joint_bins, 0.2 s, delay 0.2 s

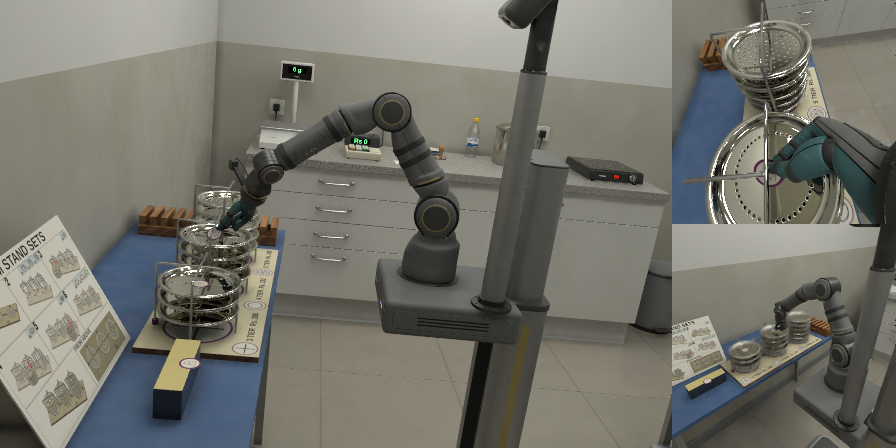R joints 11 24 11 103 139 -36 -16, 574 -71 994, 73 16 -67, -35 -75 -56, 0, tips 13 32 105, 14 44 106, 5 38 56. Torso joints 584. Base. Camera 351 1530 1511, -4 -96 -29, -99 1 10

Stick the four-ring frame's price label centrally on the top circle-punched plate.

115 136 123 119 116 110 133 43 128 124 128 128 135 126 128 127 130 128 128 128 128
